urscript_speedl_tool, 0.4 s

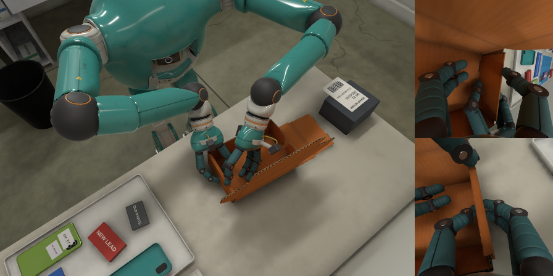R -10 770 329, 23 72 -65, -94 0 -33, 5, tips 0 -16 145, 12 5 144, -12 8 146. L 44 732 311, -29 74 -60, -64 -62 -46, 59, tips 0 40 146, 12 -36 146, -12 -35 146. Base. Camera 794, -4 86 51, 100 5 0

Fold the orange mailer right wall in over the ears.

speedl(in_tool([0.000, 0.000, 0.000, 0.00, 0.00, 0.00]), a=5) # right
rq_move(255) # right
set_thumb([0.000, -0.019, 0.008]) # right
set_index([0.000, 0.014, 0.008]) # right
set_middle([0.000, 0.016, 0.006]) # right
speedl(in_tool([-0.001, -0.001, 0.000, 0.00, 0.00, 0.00]), a=5) # left
rq_move(169) # left
set_thumb([0.000, -0.009, 0.000]) # left
set_index([0.000, 0.000, 0.000]) # left
set_middle([0.000, 0.000, 0.000]) # left
set_base([0.000, 0.000, 0.000])
